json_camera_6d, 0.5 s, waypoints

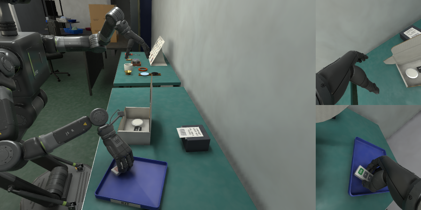R -142 244 765, -3 88 48, 82 30 -49, 32, tips 16 24 124, 21 71 126, 4 71 125, -13 69 122, -28 67 110. L -114 -267 1010, -3 87 48, -98 7 -19, 96, tips 15 12 123, 21 -106 124, 4 -106 125, -13 -107 122, -28 -104 102. Base. Camera 616, 3 -88 -48
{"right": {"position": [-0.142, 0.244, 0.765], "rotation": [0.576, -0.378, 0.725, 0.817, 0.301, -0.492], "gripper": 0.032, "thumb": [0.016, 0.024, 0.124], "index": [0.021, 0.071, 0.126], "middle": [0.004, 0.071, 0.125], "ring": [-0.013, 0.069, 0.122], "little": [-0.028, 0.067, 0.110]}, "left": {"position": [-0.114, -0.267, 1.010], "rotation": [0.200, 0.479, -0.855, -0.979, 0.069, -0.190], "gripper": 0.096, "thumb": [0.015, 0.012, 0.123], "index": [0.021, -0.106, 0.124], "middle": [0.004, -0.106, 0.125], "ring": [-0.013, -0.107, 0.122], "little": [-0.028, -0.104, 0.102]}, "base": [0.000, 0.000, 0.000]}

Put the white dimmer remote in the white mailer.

{"right": {"position": [-0.131, 0.157, 0.780], "rotation": [0.442, -0.421, 0.792, 0.896, 0.240, -0.373], "gripper": 0.017, "thumb": [0.017, 0.051, 0.115], "index": [0.021, 0.054, 0.121], "middle": [0.005, 0.062, 0.123], "ring": [-0.013, 0.066, 0.121], "little": [-0.028, 0.066, 0.110]}, "left": {"position": [-0.114, -0.268, 1.010], "rotation": [0.200, 0.480, -0.854, -0.979, 0.067, -0.192], "gripper": 0.096, "thumb": [0.015, 0.012, 0.123], "index": [0.021, -0.106, 0.124], "middle": [0.004, -0.106, 0.125], "ring": [-0.013, -0.107, 0.122], "little": [-0.028, -0.104, 0.102]}, "base": [0.000, 0.000, 0.000]}
